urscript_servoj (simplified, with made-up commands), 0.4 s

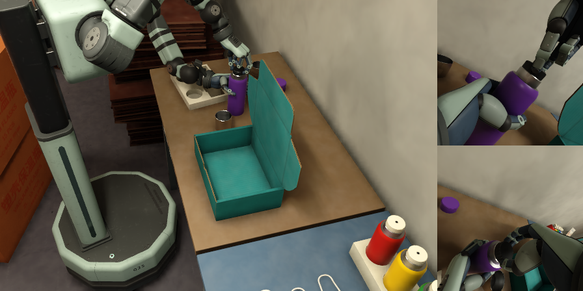R joints 134 -7 31 109 56 -13 65, 487 -167 928, 1 0 -100, 50 -86 0, 28, tips 4 20 103, 20 60 105, 5 62 105, -8 36 47. L joints 65 3 50 75 -49 24 -18, 487 -183 846, 5 -100 -8, -100 -5 -1, 41, tips 13 -12 103, 17 -67 104, 3 -66 104, -11 -68 101. Torso joints 715. Base. Camera -126 -1094 1673, 36 61 -71, 87 -50 1
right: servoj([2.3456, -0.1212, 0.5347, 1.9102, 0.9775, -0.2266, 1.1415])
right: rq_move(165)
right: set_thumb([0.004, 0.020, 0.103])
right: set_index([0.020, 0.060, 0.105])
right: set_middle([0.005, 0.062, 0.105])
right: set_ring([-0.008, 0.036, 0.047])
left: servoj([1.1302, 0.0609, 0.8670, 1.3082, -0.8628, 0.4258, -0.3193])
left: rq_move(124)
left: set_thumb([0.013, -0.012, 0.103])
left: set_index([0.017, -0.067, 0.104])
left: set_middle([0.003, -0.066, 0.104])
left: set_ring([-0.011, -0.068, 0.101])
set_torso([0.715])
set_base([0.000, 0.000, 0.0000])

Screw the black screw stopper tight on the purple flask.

right: servoj([2.3296, -0.1329, 0.5383, 1.8712, 1.0064, -0.2886, 1.1882])
right: rq_move(212)
right: set_thumb([0.022, 0.059, 0.084])
right: set_index([0.017, 0.039, 0.098])
right: set_middle([0.004, 0.040, 0.096])
right: set_ring([-0.008, 0.037, 0.047])
left: servoj([1.1296, 0.0613, 0.8697, 1.3075, -0.8578, 0.4318, -0.3152])
left: rq_move(177)
left: set_thumb([0.016, -0.050, 0.092])
left: set_index([0.017, -0.045, 0.101])
left: set_middle([0.004, -0.055, 0.101])
left: set_ring([-0.010, -0.061, 0.100])
set_base([0.000, 0.000, -0.0001])
